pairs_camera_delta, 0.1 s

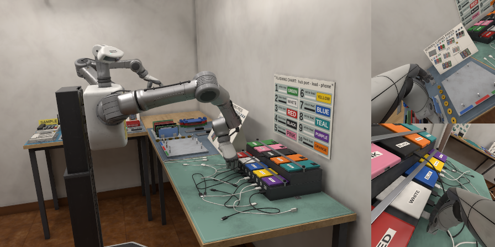R 240 231 1544, 15 87 48, 19 45 -87, 0, tips 19 44 123, 19 58 124, 7 49 68, -11 47 60. L -195 -178 2008, 5 97 24, -97 11 -22, 104, tips 9 10 133, 25 -112 135, 6 -113 135, -11 -113 131. Base. Camera 633, -5 -97 -24

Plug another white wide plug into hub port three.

R: position x=+0 y=+0 z=+0 thumb thumb_x=-1 thumb_y=-4 thumb_z=-1 index index_x=+0 index_y=+4 index_z=-1 middle middle_x=+0 middle_y=-2 middle_z=+8 ring ring_x=+0 ring_y=-1 ring_z=+6 | L: rotation rx=+0.0 ry=+0.0 rz=+0.1
